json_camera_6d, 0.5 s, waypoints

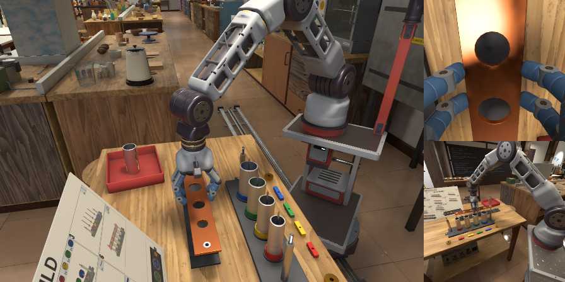R -42 143 757, 2 88 48, -98 10 -14, 52, tips 18 -35 146, 18 33 146, -18 33 146, -18 -35 146. Base. Camera 572, -2 -87 -48
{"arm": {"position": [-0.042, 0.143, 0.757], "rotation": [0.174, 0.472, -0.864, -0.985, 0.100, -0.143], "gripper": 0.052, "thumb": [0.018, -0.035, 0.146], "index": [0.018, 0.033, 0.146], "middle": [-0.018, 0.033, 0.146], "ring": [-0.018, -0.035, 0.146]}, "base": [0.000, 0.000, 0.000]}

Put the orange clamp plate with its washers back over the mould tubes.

{"arm": {"position": [0.057, 0.079, 0.696], "rotation": [0.165, 0.473, -0.865, -0.986, 0.097, -0.135], "gripper": 0.037, "thumb": [0.018, -0.018, 0.142], "index": [0.018, 0.008, 0.139], "middle": [-0.018, 0.008, 0.139], "ring": [-0.018, -0.008, 0.139]}, "base": [0.000, 0.000, 0.000]}
